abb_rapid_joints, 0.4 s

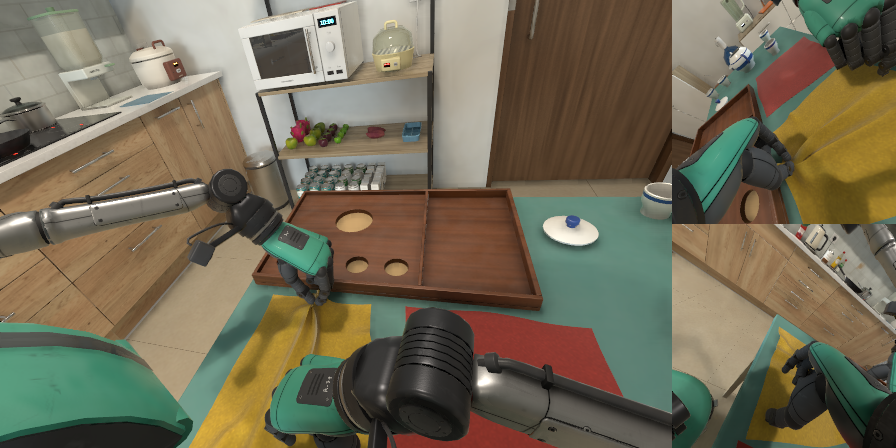R joints 83 5 -87 113 74 -57 -3, 238 214 29, -8 8 -99, -31 94 10, 40, tips 14 5 124, 15 77 126, 6 43 74, -10 40 66, -22 39 60. L joints 74 103 -72 118 125 -57 -66, 397 350 29, -2 0 -100, -37 93 1, 0, tips 16 -38 123, 17 -53 124, 7 -45 63, -10 -43 56, -22 -42 51. Torso joints 135. Base. Head 39 24. Camera 194 58 424, 57 58 -59, 61 -77 -17
T_ROB_R: MoveAbsJ [83.2,4.8,-86.8,112.8,74.0,-56.9,-2.9], vmax, fine, tool0;
T_ROB_R: g_MoveTo 39.8;
T_ROB_R: Set_thumb [14.0,5.3,124.3];
T_ROB_R: Set_index [15.0,77.0,125.5];
T_ROB_R: Set_middle [6.1,43.3,73.9];
T_ROB_R: Set_ring [-9.5,40.1,65.6];
T_ROB_R: Set_little [-21.6,39.2,59.6];
T_ROB_L: MoveAbsJ [74.2,102.6,-71.6,117.6,124.6,-57.2,-66.3], vmax, fine, tool0;
T_ROB_L: g_MoveTo 0.0;
T_ROB_L: Set_thumb [15.7,-38.1,123.3];
T_ROB_L: Set_index [16.7,-52.5,123.9];
T_ROB_L: Set_middle [6.8,-45.2,62.6];
T_ROB_L: Set_ring [-10.0,-43.4,55.8];
T_ROB_L: Set_little [-21.8,-42.0,50.7];
Set_torso [135.1];
Set_base [0.0,0.0,0.0];
Set_head [39.3,24.2];

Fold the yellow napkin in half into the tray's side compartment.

T_ROB_R: MoveAbsJ [86.5,-9.3,-87.1,102.6,73.8,-62.5,2.3], vmax, fine, tool0;
T_ROB_R: g_MoveTo 28.7;
T_ROB_R: Set_thumb [15.0,16.3,124.3];
T_ROB_R: Set_index [14.9,77.0,125.6];
T_ROB_R: Set_middle [6.3,42.9,73.6];
T_ROB_R: Set_ring [-9.5,39.7,65.0];
T_ROB_R: Set_little [-21.5,39.2,59.6];
T_ROB_L: MoveAbsJ [74.1,102.5,-71.5,117.6,124.5,-57.2,-66.2], vmax, fine, tool0;
T_ROB_L: Set_thumb [17.0,-52.2,117.6];
T_ROB_L: Set_index [18.8,-39.4,118.1];
T_ROB_L: Set_middle [6.8,-45.2,62.5];
T_ROB_L: Set_ring [-10.3,-43.0,56.1];
T_ROB_L: Set_little [-21.1,-41.2,51.3];
Set_base [-0.1,0.0,0.0];
